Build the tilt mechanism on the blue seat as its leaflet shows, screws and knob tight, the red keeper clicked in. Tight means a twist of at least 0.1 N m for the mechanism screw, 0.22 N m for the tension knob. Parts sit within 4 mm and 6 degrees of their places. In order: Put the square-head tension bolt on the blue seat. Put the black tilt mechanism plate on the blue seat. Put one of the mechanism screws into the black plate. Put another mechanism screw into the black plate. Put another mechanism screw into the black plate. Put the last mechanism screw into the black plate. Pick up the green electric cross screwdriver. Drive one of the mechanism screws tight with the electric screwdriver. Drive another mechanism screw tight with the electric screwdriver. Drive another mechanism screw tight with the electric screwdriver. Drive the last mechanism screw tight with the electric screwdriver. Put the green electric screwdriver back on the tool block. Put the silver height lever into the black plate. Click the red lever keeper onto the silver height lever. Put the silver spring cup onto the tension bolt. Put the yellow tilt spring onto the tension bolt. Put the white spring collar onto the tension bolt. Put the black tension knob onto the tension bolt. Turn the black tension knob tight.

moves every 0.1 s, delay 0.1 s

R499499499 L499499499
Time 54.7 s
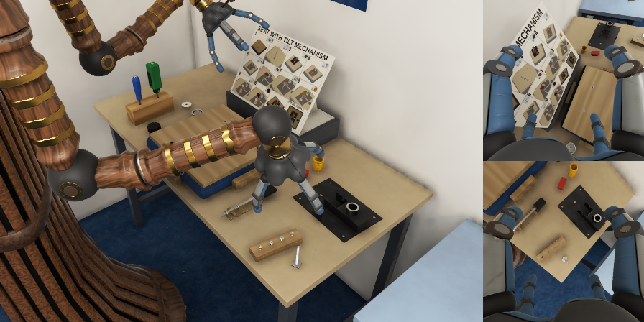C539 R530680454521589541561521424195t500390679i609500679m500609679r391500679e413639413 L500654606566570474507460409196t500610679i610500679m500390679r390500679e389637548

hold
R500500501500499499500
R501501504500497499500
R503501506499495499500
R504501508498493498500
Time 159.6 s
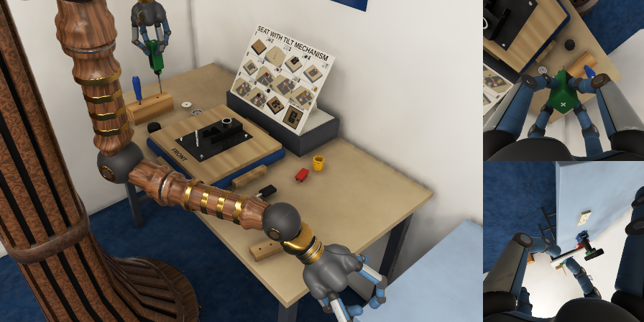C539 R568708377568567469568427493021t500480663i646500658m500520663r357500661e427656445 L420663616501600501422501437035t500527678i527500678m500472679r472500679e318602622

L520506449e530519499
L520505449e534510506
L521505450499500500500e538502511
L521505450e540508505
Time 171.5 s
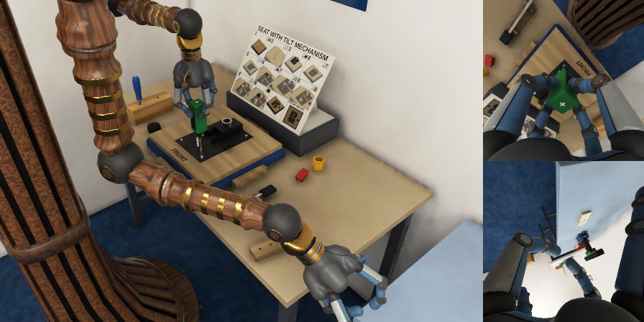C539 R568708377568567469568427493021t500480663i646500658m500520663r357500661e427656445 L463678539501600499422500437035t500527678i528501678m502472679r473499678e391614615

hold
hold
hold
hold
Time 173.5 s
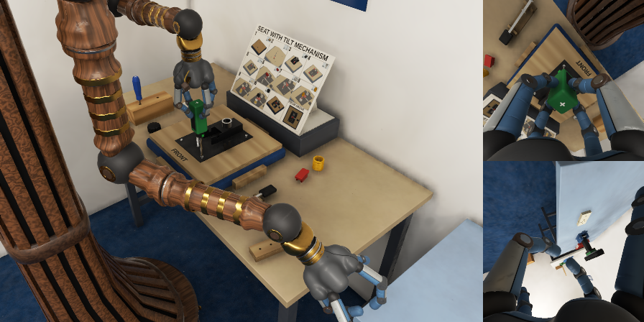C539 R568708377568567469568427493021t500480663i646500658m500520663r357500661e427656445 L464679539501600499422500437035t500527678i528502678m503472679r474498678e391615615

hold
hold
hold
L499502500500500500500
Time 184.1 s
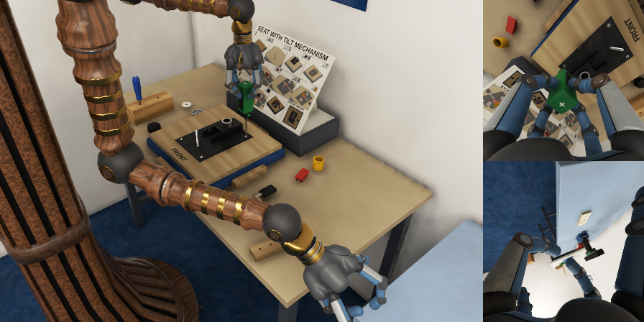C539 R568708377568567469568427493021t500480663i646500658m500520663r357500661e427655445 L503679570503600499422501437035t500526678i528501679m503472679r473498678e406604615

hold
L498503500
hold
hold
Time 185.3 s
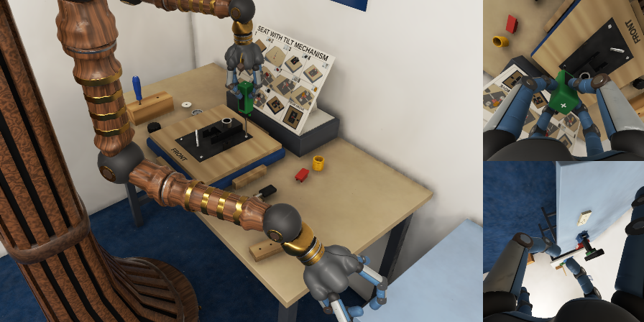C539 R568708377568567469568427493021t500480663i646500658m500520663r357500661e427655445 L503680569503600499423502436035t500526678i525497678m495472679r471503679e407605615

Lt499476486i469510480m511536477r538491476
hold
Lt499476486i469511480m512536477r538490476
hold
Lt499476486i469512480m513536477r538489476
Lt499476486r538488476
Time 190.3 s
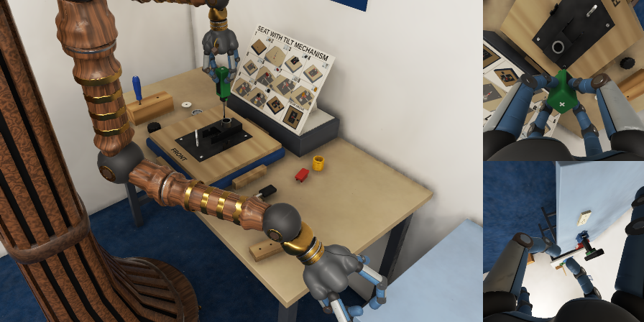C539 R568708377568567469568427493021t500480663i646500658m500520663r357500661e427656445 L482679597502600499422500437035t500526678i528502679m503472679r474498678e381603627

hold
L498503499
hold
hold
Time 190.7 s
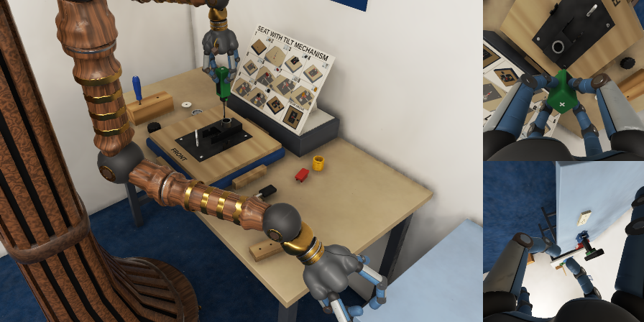C539 R568708377568567469568427493021t500480663i646500658m500520663r357500661e427656445 L482679597502600499422500437035t500526678i528502679m503472679r474498678e381603627

hold
hold
L498503500
Li464501478m499536477r535499478
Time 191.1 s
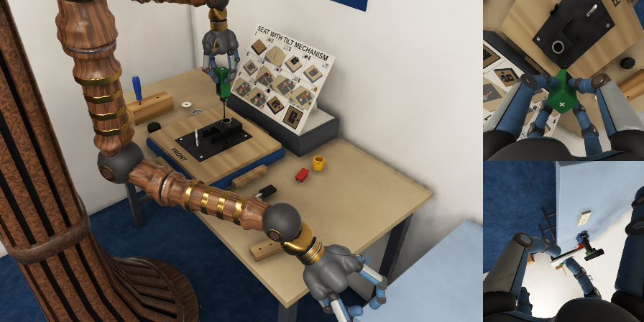C539 R568708377568567469568427493021t500480663i646500658m500520663r357500661e427656445 L482679597502600499422500437035t500526678i528502679m503472679r474498678e380603627

L498503499
hold
hold
hold
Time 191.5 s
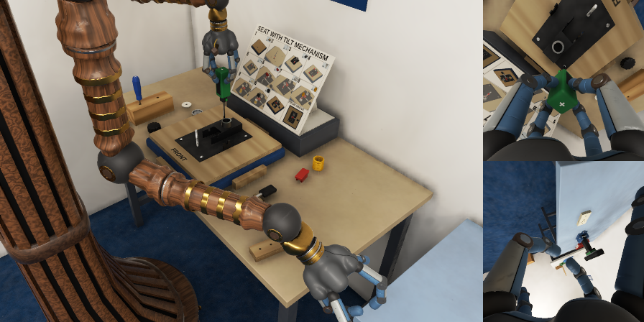C539 R568708377568567469568427493021t500480663i646500658m500520663r357500661e427656445 L482679597502600499422500437035t500526678i528502679m503472679r474498678e380603627

hold
hold
L498503499
hold
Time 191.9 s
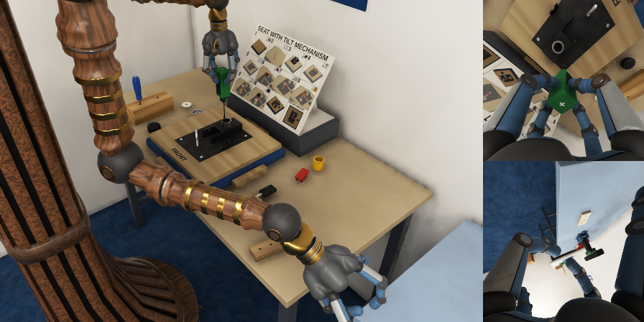C539 R568708377568567469568427493021t500480663i646500658m500520663r357500661e427656445 L482679597502600499422500437035t500526678i528502679m503472679r474498678e380603627

hold
hold
L499503500
hold
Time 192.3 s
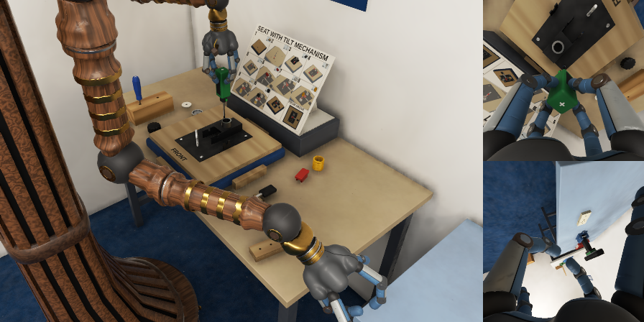C539 R568708377568567469568427493021t500480663i646500658m500520663r357500661e427656445 L482679597502600499422501437035t500526678i528502679m503472679r474498678e380603627

hold
hold
L498503499
hold
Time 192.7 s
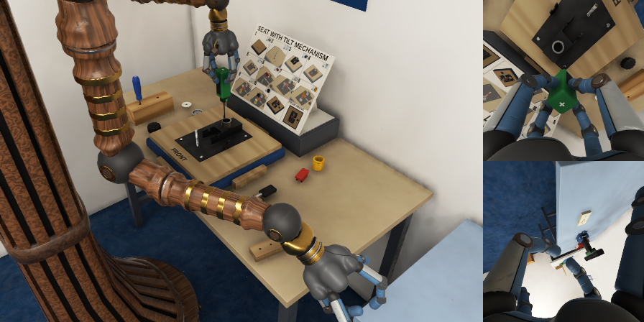C539 R568708377568567469568427493021t500480663i646500658m500520663r357500661e427656445 L482679597502600499422500437035t500526678i528502679m503472679r474498678e381604627

hold
hold
hold
hold
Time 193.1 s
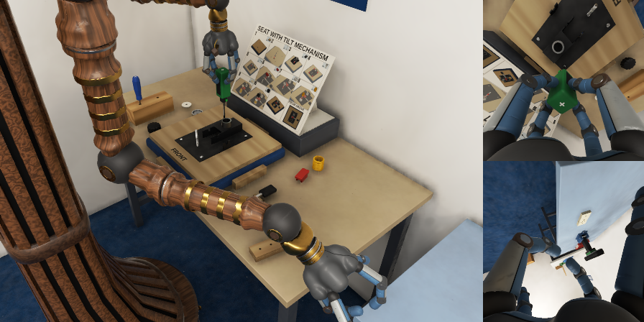C539 R568708377568567469568427493021t500480663i646500658m500520663r357500661e427656445 L482680597502600499422500437035t500526678i528502679m503472679r474498678e381604626

hold
hold
hold
L498503499
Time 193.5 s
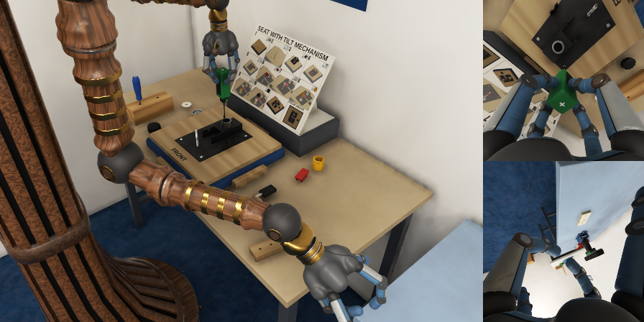C539 R568708377568567469568427493021t500480663i646500658m500520663r357500661e427656445 L482680597502600499422500437035t500526678i528501679m502472679r474498678e381604626

hold
hold
hold
Li465504478m503537476r535497477
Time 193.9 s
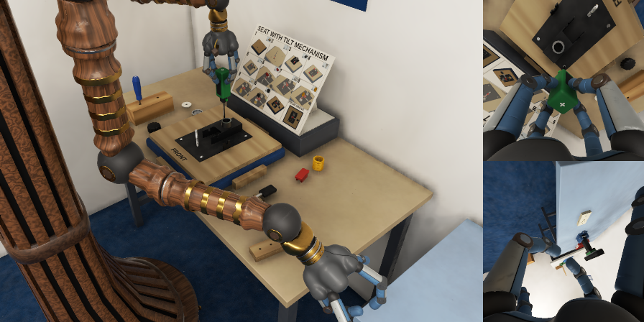C539 R568708377568567469568427493021t500480663i646500658m500520663r357500661e427656445 L482680597502600499423500436035t500527678i527499678m499472679r472501678e381604626

hold
Li468508479m509536476r537493476
hold
Lt499476486i468509480m510536476r537491476
hold
Lt499476486i468510480m511536476r537490476
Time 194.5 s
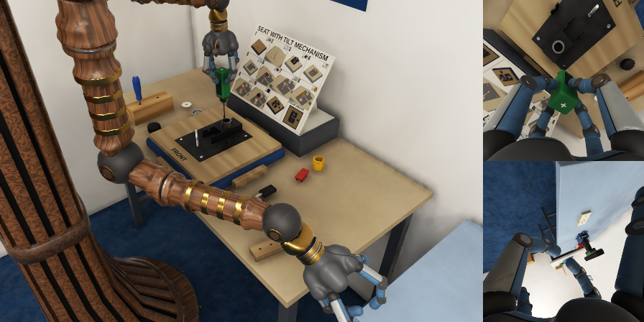C539 R568708377568567469568427493021t500480663i646500658m500520663r357500661e427656445 L482680597501600499424500436035t500527678i526498678m497472678r471502678e381604626

hold
L498502499500501500500t499477487i470511482m512535478r536489478
L498501499500497500500t499479489i473512484m513532481r533488480
L498499499500492499500t499481490i475513486m513530483r531488482
L498498499500491499500t499482490i476512486m512528483r529488483e499503498
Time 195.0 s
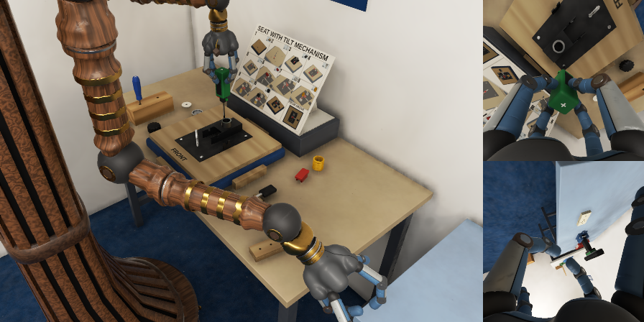C539 R568708377568567469568427493021t500480663i646500658m500520663r357500661e427656445 L482680597501600499428500431035t500527678i527500678m499472679r472500678e380605626

L499497498500492500500t498483491i476511487m510527484r527490484
L499494498500496500500t498483491m508526485r525491485
L498490499500499500500t498484492i476508487m506525486r524492486
L494482502t498484492m505525486
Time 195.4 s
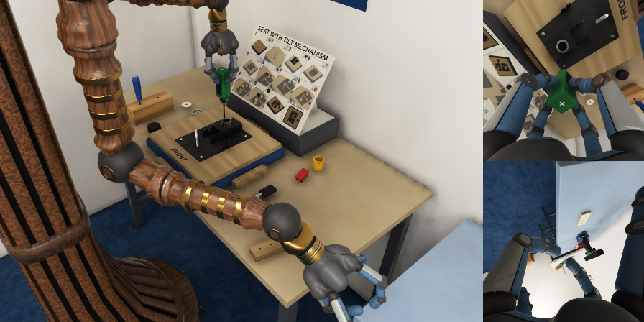C539 R568708378568567469568427493021t500480663i646500658m500520663r357500661e427656445 L481679597502600499437500423036t500527678i529503679m504472679r474497678e379606625

L487475506501503500500i474497486m495525487r522503488
L473477516e476488513
L460483526500503500500e461489514
L453496529500504500500e454494510
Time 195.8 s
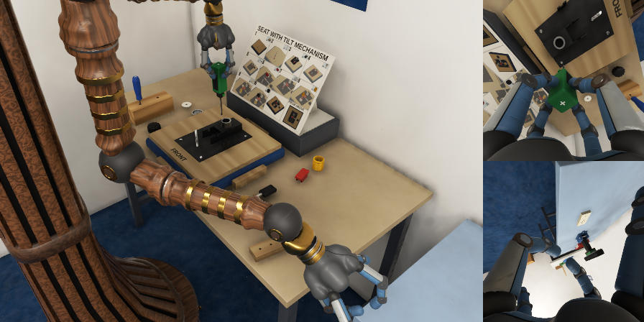C539 R568708377568567469568427493021t500480663i646500658m500520663r357500661e427656445 L474673602502600500435501424036t500528679i529502679m503472679r474497678e368603629

L454499530i476499487m498523487r522502488e454494507
L455499529500503501500e455492505
L456498528499503501500e455491503
L455498527499503501500e455490501
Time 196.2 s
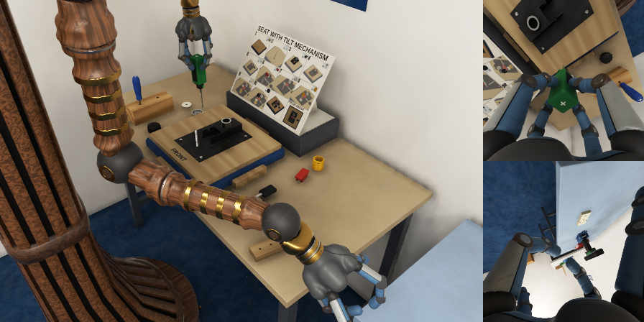C539 R568708378568567469568427493021t500480663i646500658m500520663r357500661e427656445 L453672614502600499431501427036t500528679i529502679m503472679r474498678e346600631

L454497528500503501500e456489499
L455497528e457488497
L455498528500502501500m499523487r522501488e459488495
L455497528500503501500e460487494
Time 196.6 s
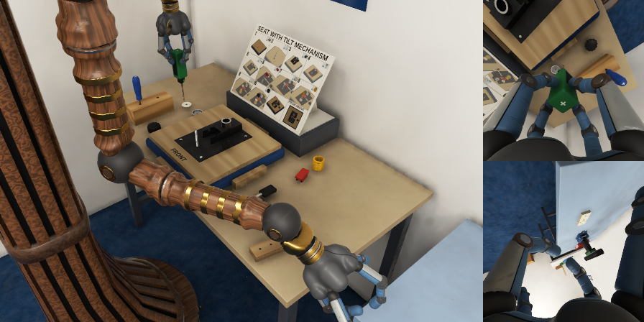C539 R568708377568567469568427493021t500480663i646500658m500520663r357500661e427655445 L434672627502600499429501430036t500528679i529502679m503472679r474498678e326595629

L456497527500503500500e461486493
L456497526500502500500e463485492
L459498525500502501500
L471505517i476500487m499523487r522500488
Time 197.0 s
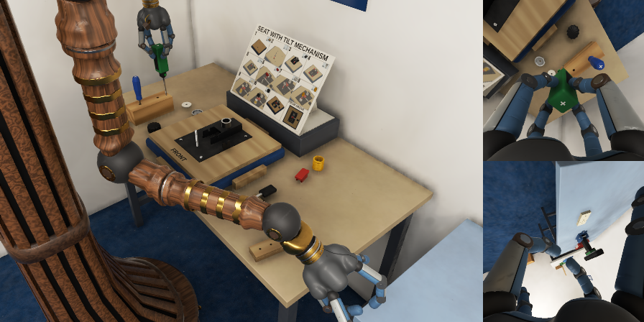C539 R568708378568567469568427493021t500480663i646500658m500520663r357500661e427656445 L414672639502600498426501433036t500528679i529502679m503472679r474497678e308590624

L485512508
L495509502
hold
hold
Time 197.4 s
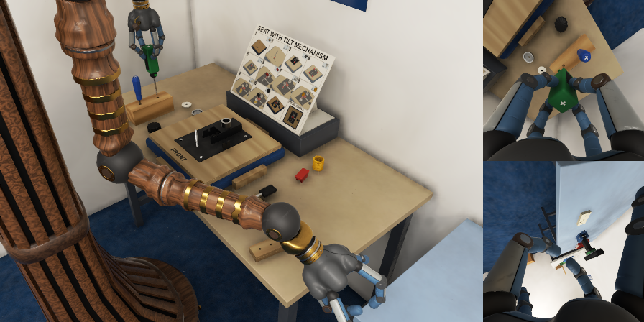C539 R568708378568567469568427493021t500480663i646500658m500520663r357500661e427656445 L408676643501600498425500433036t500528679i529503679m504472679r474497678e306590623

hold
hold
hold
L500497498
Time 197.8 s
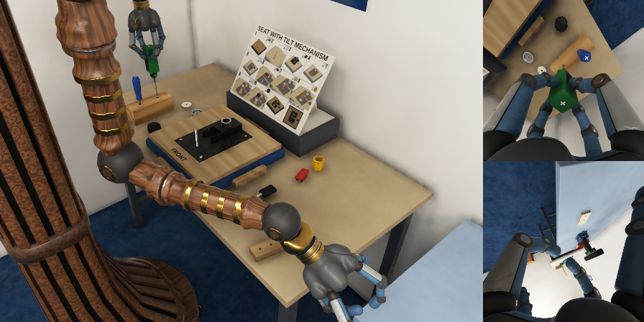C539 R568708378568567469568427493021t500480663i646500658m500520663r357500661e427656445 L408676643501600498426500433036t500528679i529503679m504472679r474497678e306590623

L501497497
hold
hold
hold
